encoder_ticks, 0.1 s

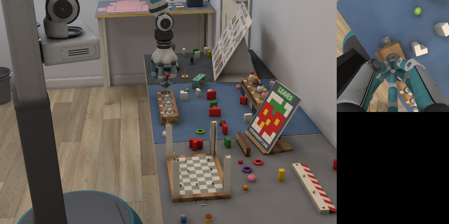R joints 6 30 132 1 18 87, 429 -36 80, 0 0 -100, -7 -100 0, 10, tips 0 -13 147, 13 -5 147, 8 11 147, -7 10 147, -12 -4 147. Torso joints 751. Base. Camera -126 -1696 756, 29 86 -42, 94 -33 -3
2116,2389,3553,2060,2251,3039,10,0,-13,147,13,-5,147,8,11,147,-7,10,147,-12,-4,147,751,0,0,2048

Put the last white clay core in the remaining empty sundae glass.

2116,2419,3546,2062,2226,3037,0,-1,-4,142,3,-1,141,0,0,140,-1,1,141,-5,-1,142,751,0,0,2048
